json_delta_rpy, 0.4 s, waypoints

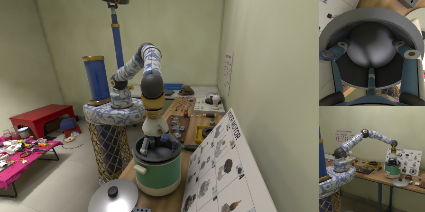R 535 -302 129, 0 1 -100, -93 -36 0, 108, tips 0 -64 148, 54 30 151, -53 29 151. Base. Camera 787 -667 467, -50 80 -33, 85 52 -5

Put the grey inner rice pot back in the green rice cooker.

{"arm": {"position": {"x": -0.3, "y": 0.2, "z": -1.4}, "rotation": {"roll": -0.1, "pitch": -0.1, "yaw": 0.1}, "grip": 1.00, "thumb": {"thumb_x": 0.0, "thumb_y": -37.6, "thumb_z": -15.7}, "index": {"index_x": 41.0, "index_y": 34.8, "index_z": -27.7}, "middle": {"middle_x": -41.8, "middle_y": 34.8, "middle_z": -27.8}}, "base": {"forward": 0.0, "left": -0.1, "turn_left": 0.0}}
